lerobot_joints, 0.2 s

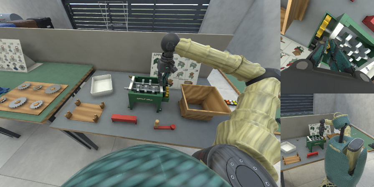R joints 95 71 105 129 -76 -104 -110, 535 -316 218, 0 0 -100, 17 99 0, 10. Torso joints 511. Base. Head -19 46. Camera 126 -27 601, 66 -23 -72, -32 -95 0
{"j1.pos": 94.5, "j2.pos": 70.7, "j3.pos": 105.2, "j4.pos": 128.9, "j5.pos": -76.1, "j6.pos": -104.1, "j7.pos": -110.1, "grip.pos": 9, "t1.pos": 511.1, "forward.pos": 0.0, "left.pos": 0.0, "turn_left.pos": 0.0, "pan.pos": -18.9, "tilt.pos": 45.8}

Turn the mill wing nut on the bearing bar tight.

{"j1.pos": 95.1, "j2.pos": 70.8, "j3.pos": 104.3, "j4.pos": 128.8, "j5.pos": -76.1, "j6.pos": -104.1, "j7.pos": -84.8, "grip.pos": 1, "t1.pos": 512.3, "forward.pos": -0.1, "left.pos": 0.0, "turn_left.pos": 0.0, "pan.pos": -18.9, "tilt.pos": 45.8}
